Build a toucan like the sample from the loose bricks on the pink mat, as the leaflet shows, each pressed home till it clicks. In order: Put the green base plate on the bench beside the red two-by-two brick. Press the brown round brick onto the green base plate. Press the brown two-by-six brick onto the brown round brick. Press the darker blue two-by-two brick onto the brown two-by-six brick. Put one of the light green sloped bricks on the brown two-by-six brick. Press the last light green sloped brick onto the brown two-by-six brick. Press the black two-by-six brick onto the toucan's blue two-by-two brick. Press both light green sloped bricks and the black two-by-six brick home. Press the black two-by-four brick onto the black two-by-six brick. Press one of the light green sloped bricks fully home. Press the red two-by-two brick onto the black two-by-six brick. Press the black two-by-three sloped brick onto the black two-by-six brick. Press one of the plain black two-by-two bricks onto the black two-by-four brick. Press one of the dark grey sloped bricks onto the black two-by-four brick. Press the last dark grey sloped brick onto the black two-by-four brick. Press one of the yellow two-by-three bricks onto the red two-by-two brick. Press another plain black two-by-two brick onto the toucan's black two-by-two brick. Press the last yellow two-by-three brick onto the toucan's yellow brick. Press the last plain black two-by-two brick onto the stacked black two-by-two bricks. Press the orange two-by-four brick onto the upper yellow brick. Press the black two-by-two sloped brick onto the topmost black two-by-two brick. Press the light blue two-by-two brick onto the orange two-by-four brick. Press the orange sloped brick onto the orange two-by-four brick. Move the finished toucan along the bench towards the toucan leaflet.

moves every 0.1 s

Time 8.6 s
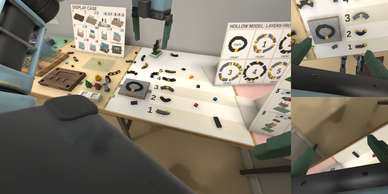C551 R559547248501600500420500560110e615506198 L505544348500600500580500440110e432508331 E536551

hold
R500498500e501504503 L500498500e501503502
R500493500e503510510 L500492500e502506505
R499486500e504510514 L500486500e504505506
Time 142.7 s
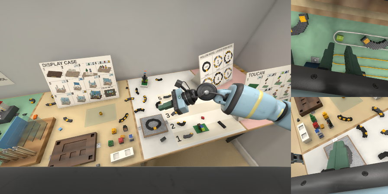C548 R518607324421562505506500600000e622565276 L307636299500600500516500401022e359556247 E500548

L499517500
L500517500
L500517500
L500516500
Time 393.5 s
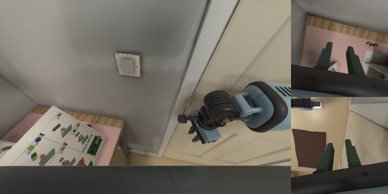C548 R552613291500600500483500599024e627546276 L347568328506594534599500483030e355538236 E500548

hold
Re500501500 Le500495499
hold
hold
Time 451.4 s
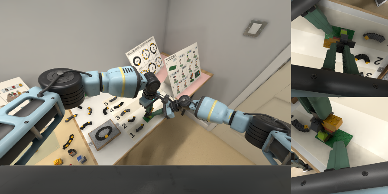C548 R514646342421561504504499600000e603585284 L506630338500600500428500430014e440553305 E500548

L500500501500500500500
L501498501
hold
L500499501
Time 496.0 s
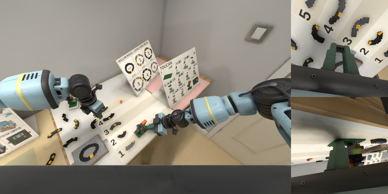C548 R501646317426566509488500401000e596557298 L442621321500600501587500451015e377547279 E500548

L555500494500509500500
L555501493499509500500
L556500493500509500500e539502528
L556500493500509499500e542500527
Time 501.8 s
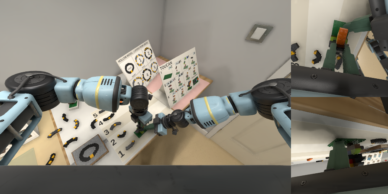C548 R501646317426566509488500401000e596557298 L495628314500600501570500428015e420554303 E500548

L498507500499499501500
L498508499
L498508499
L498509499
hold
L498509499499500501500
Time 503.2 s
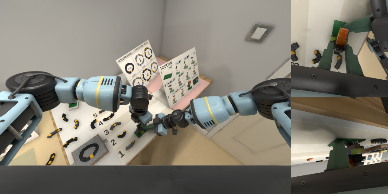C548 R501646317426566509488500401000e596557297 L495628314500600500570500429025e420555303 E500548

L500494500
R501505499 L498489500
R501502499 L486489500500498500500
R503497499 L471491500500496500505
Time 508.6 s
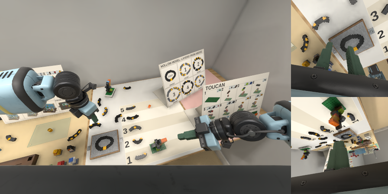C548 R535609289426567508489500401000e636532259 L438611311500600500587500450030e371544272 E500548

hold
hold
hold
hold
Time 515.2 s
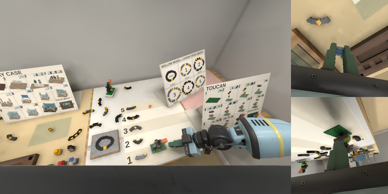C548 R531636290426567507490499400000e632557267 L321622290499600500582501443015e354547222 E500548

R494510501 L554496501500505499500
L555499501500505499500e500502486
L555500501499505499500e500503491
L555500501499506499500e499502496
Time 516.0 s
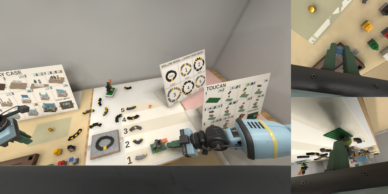C548 R529639290426567507490500401000e631561267 L371620291499600500572501431015e354547216 E500548

L554500501500505499500
L554500501500505499500
L554500501500505500500
L554500501499506500500
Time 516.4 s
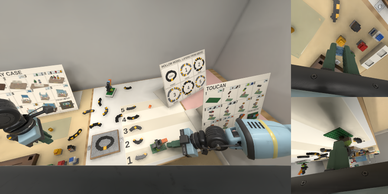C548 R529639290426567507490500401000e631561267 L395620291499600500567501425015e354547226 E500548

L554500502500506499500
L554500501500505499500e507499541
L553500501500505500500e510497546
L553499502500505500500e515499550
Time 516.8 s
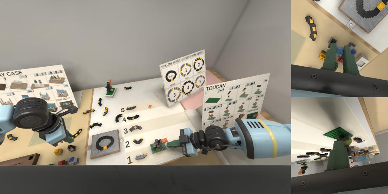C548 R529639291426567508490500401000e631561267 L415621292499600500561501421015e357547244 E500548

L554501501500505499500e520501552
L554500501500505499500
L553500501500505500500
L554499502500505500500
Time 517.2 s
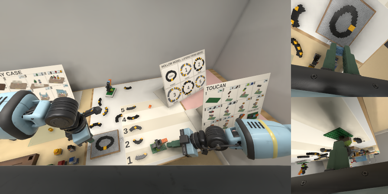C548 R529639290426567507490500401000e631561267 L441620292499600500554500416015e368548267 E500548

L554500502500505499500
L554500501500506499500e544502546
L554500501500506500500e548500543
L554499501500505500500
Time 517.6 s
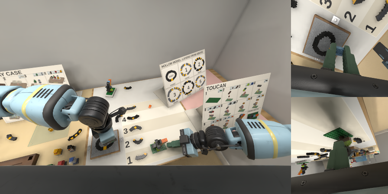C548 R529639290426567507490500401000e631561267 L465620292499600500547500412015e387549288 E500548

L554499501500505499500
L553501501500505499500
L553500501500505500500
L554500501500505500500e555502518
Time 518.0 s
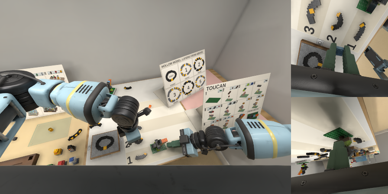C548 R529639290426567507490500401000e631561267 L488620292499600499540500408015e410552300 E500548

L554500501500505499500e554501514
L554500502501505499500e553502509
L553500501501505499500e552504505
L551499501500505500500e550502501
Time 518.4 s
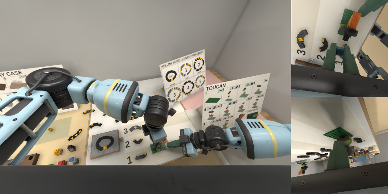C548 R529639291426567507490500401000e631561267 L512620293500600500533500406015e434553304 E500548

L541500501500504500500
L529499501501503499500
R500500500 L515500501
hold
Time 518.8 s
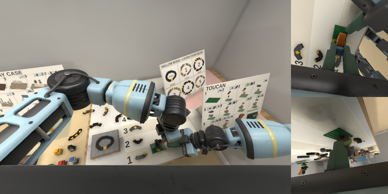C548 R529639291426567507490500401000e631561267 L522620293500600500530500405015e446554304 E500548

L500500500
hold
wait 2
L499500500
hold
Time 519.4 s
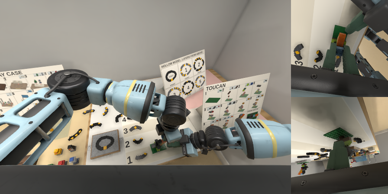C548 R529639291426567507490500401000e631561267 L522620293500600500530500405015e446554304 E500548

hold
hold
R495507500e498511500 L501505499500501500500
R490513501e495521500 L502510498
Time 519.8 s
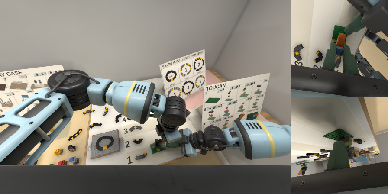C548 R528641290426567507490500401000e631562267 L522622293500600500529500404015e446554304 E500548

R490515501e494521500 L502513499
R493512501e495516500 L502512500500500500500
R495511500e496513499 L500512499
R497510500 L500510500
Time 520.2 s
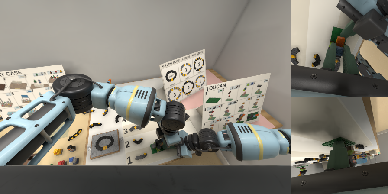C548 R525646291426567507490500401000e628570267 L523627292500600500529500404015e448557303 E500548

R499506501 L500505501
hold
hold
hold
L499500501
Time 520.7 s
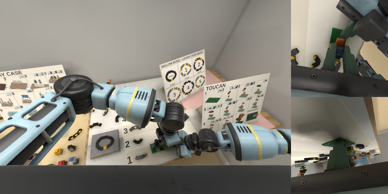C548 R525646291426566508490500401000e628570268 L523628293500600500529500404015e448558303 E500548

L497501501
L496501502
hold
hold
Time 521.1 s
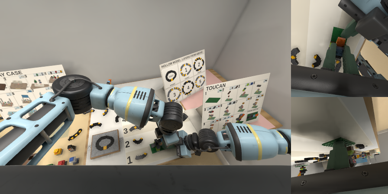C548 R525646291426566508490500401000e628570268 L522628293500600500529500404015e446558304 E500548

hold
L500501500
hold
L500500499
hold
L500501499
L500501499
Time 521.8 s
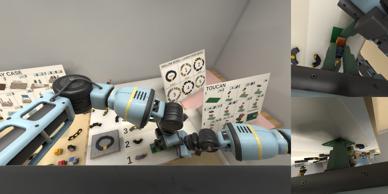C548 R525646291426566508490500401000e628570267 L522628293500600500529500404015e447558303 E500548

hold
L500500500
L500500501
L499501502
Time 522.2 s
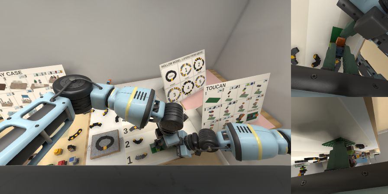C548 R525646291426566508490500401000e628570267 L522628292500600500529500404015e447558303 E500548

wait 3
L500500501
hold
hold
L500501501
hold
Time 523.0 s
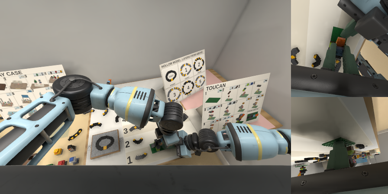C548 R525646291426566508490500401000e628570268 L522628293500600500529500404015e447558303 E500548

L500501502
hold
L500502501
hold
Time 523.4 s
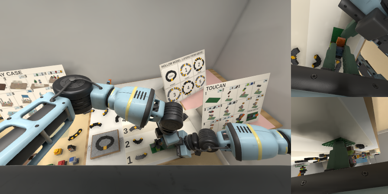C548 R525646291426566508490500401000e628570268 L522628293500600500529500404015e447558303 E500548

L500501500
L500501499
hold
R501505500 L500502499
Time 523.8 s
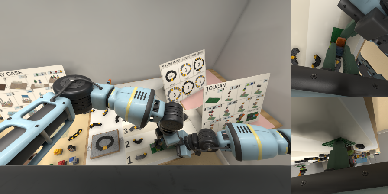C548 R525646291426566508490500401000e628570267 L522628293500600500529500404015e447558303 E500548

L500502499
L500501499
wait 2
L499502500
L499502501
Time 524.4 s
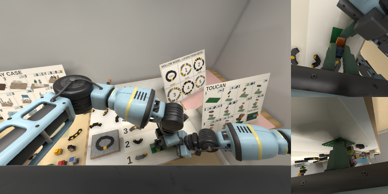C548 R525646291426566508490500401000e628570267 L522628293500600500529500404015e447558303 E500548

L499501501
L499501502
hold
L500502501
L500502500
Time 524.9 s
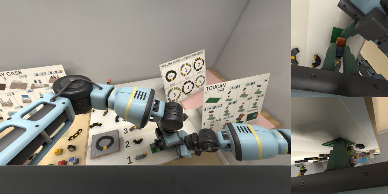C548 R525646291426566508490500401000e628570267 L522628293500600500529500404015e447558303 E500548

hold
hold
L499502500
L498503500
hold
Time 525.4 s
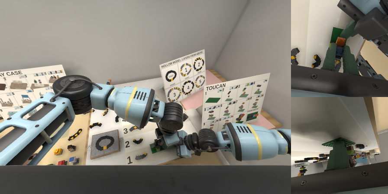C548 R524646291426566508490500401000e628570267 L522628293501600500529500404015e447558303 E500548

L498504500500500501500
hold
hold
R501506500 L498506500499500501500
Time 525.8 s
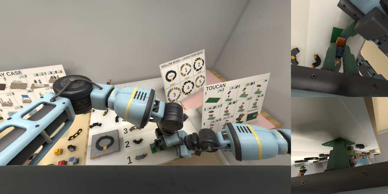C548 R524646291425566508490500401000e628570268 L522628293500600501529501404015e447558303 E500548

R501507500e500507496 L497507500499500502500
Re500507496 L497507500
L496508500499500502500
hold
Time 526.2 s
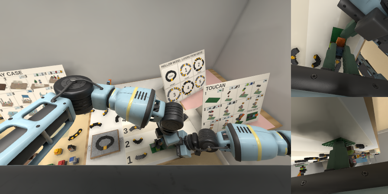C548 R524646291425566508490500401000e628572267 L522628293499600500529500404015e447559304 E500548

hold
L496508500500500502500
L496508500500500503500
L495508500
L495508500500500503500
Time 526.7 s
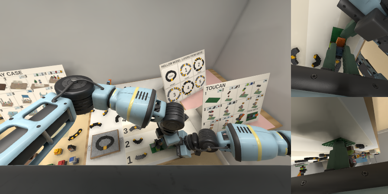C548 R524646291425566508490500401000e628572267 L522628293498600500529500404015e448559303 E500548

hold
hold
L497504500500500500500
L499500501500500498510
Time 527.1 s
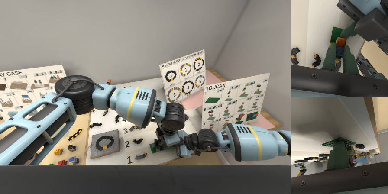C548 R524646291425566508490500401000e628572267 L522628293498600500529501404015e448559303 E500548

L500500501
hold
hold
L500499501
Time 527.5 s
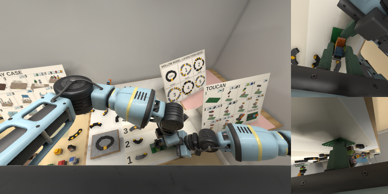C548 R525646291425566508490500401000e629572266 L522628293500600500529500404025e447559303 E500548

L500494501
R501506500 L498489502
R501503500 L491490510500495500500
R504498500 L483494521500490500505
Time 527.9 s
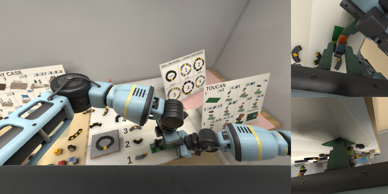C548 R524646291425566508490500401000e629572266 L522625293500600500529500404025e445557304 E500548

R513489499 L475494531500486500500
R520479498 L470493535500484500500
R521468497e518472483 L468493536500483500500e468492500
R517459498e517472482 L467493537500483500500e470492499
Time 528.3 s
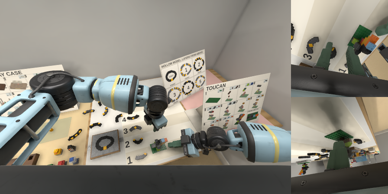C548 R532637290426567508490500401000e634564261 L509622309500600500552500415030e432554304 E500548

R502455500e510478490 L467493538500482500500e472493498
R485456501500499500500e501486504 L467493537500482500500
R470462503e490493521 L468492537500483500500
R462470504500499500500e483498531 L469493536500483500500
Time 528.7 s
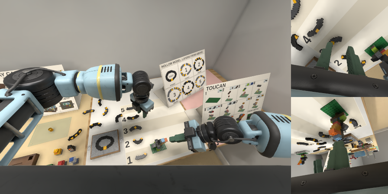C548 R527619291426567508490500400000e635557262 L495618325500600500573500431030e421552303 E500548

R467480503500499501500 L475495529500487500500
R476488502499499501500e486509518 L483497520500491500500
R481493501e489525508 L488498514500493500500
R481492502500499500500e488540501 L488497514500493500500
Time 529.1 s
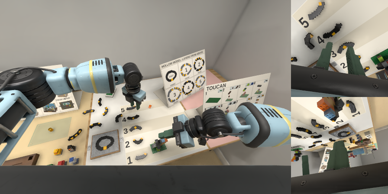C548 R515612292426567506492500400000e629561270 L486616335500600500583500444030e417551302 E500548

R480492502e485548497 L485496518500492500500
R479493503e480552497 L478495526500488500500
R481494503e478547497 L471494533500484501500
R489496502e486528498 L468493536500483501500
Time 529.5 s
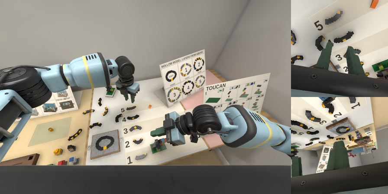C548 R507609293426567505492500400000e621582269 L477614346500600499592500460030e414550301 E500548

R496498501 L470492535501484500500
L477495527500487500500
R500500500500500501500 L485496518500491500500
L493499509
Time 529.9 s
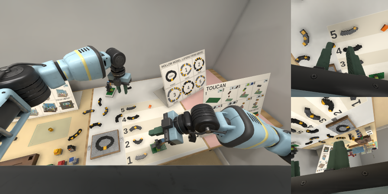C548 R506608293426567506492500400000e619584269 L467611358500600499598500478030e414549301 E500548

hold
hold
hold
hold
B500500498
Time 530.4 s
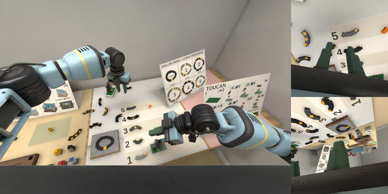C548 R506609293426567506492500400000e620584269 L466611358500600500598500479030e414549301 E500548

B499497488
B498492471
B498487454
B497484444
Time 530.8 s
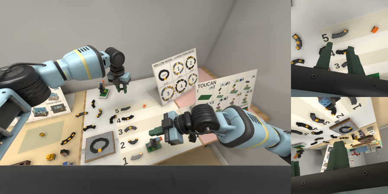C548 R506609293426567506492500400000e620584269 L466611359500600500598500479030e415549302 E500548

B497483442
B497485448
B498490462
B498495481
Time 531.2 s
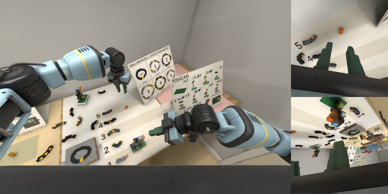C548 R506609293426567506492500400000e619584269 L466611358500600500598500479030e414549302 E500548

hold
hold
L499500500
hold
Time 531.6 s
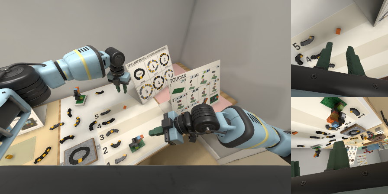C548 R506609293426567506492500400000e620584269 L466611358500600500598500479030e414549301 E500548

hold
hold
hold
R500501504500490499500 L497513496
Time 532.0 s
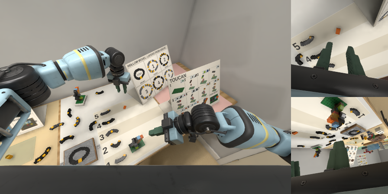C548 R506609293426567504494500400000e620584269 L466611358500600500598500479030e414549302 E500548

R500501508500480499500 L495527492500499500500
R499500510500477500500 L495541494500498500500
R499499509500479501500 L498545498
R499499505500487501500 L500539499500499500500
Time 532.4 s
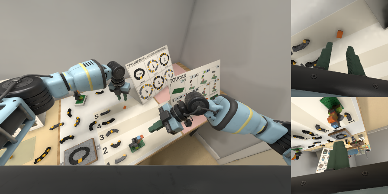C548 R506609297428567481525499403000e615582275 L464629356500600499598500481030e413557300 E500548

R500499502 L500526500
L500513500e503503500
hold
hold
